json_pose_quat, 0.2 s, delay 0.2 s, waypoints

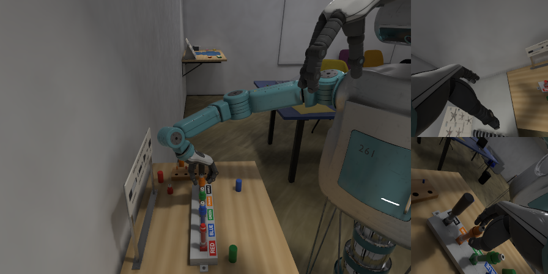R 438 -414 924, 0 0 -100, -97 24 0, 33, tips 15 22 124, 24 71 125, 7 71 125. L 472 27 1383, 0 0 -100, -100 0 0, 96, tips 15 12 123, 21 -106 124, 4 -106 125. Base. Camera 834 252 1465, -47 -77 -43, -85 53 -1
{"right": {"position": [0.438, -0.414, 0.924], "rotation": [0.001, -0.615, 0.788, 0.001], "gripper": 0.033, "thumb": [0.015, 0.022, 0.124], "index": [0.024, 0.071, 0.125], "middle": [0.007, 0.071, 0.125]}, "left": {"position": [0.472, 0.027, 1.383], "rotation": [0.000, 0.707, -0.707, 0.000], "gripper": 0.096, "thumb": [0.015, 0.012, 0.123], "index": [0.021, -0.106, 0.124], "middle": [0.004, -0.106, 0.125]}, "base": [0.000, 0.000, 0.000]}

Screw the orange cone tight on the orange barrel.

{"right": {"position": [0.437, -0.415, 0.924], "rotation": [0.000, -0.601, 0.799, 0.001], "gripper": 0.024, "thumb": [0.015, 0.027, 0.124], "index": [0.024, 0.067, 0.125], "middle": [0.007, 0.066, 0.125]}}
